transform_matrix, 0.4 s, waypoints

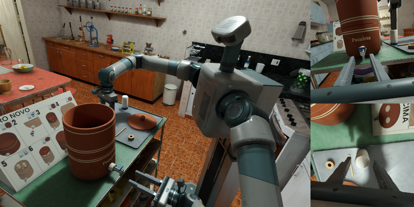R 596 -186 974, 0 0 -100, 68 -73 0, 66. L 437 184 901, 85 -52 1, -52 -85 0, 44. Base. Camera 473 695 1543, -15 -87 -46, -99 12 10
right matrix: 0.730 0.684 0.002 0.596 0.684 -0.730 0.000 -0.186 0.002 0.001 -1.000 0.974; gripper: 0.066
left matrix: -0.007 -0.522 0.853 0.437 0.001 -0.853 -0.522 0.184 1.000 -0.003 0.007 0.901; gripper: 0.044
base: 0.000 0.000 0.000

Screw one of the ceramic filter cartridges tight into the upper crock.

right matrix: 0.730 0.684 0.004 0.595 0.684 -0.730 0.002 -0.186 0.005 0.001 -1.000 0.933
